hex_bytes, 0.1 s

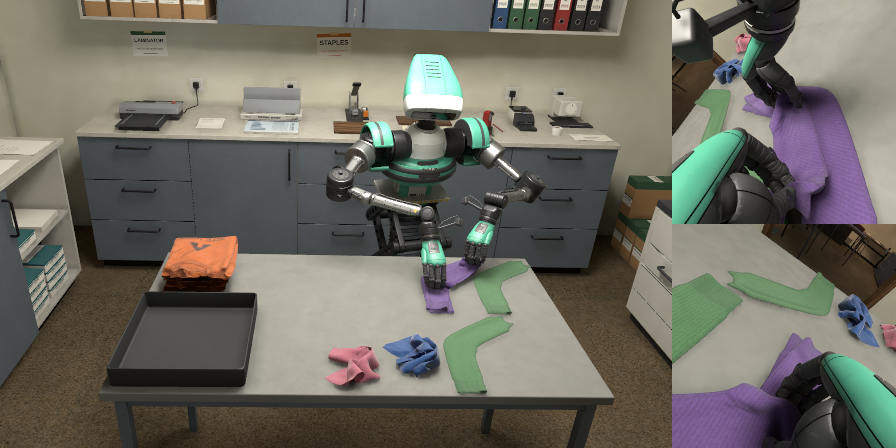R 372 989 1619, 11 99 0, 4 0 -100, 38, tips 15 20 125, 21 74 126, 4 74 126, -13 74 122, -28 76 110. L 499 962 1725, -1 100 -1, 59 1 81, 0, tips 17 -46 121, 19 -60 126, 4 -56 125, -13 -52 122, -28 -54 110. Base. Camera 1012, 1 44 90, 100 -3 0

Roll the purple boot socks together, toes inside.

7FB7F28058008008008C980082C8008007D78008007D68008007D78008007D480A81380F80D800800800FFF800800800800800800800800800800800800800800800800800800
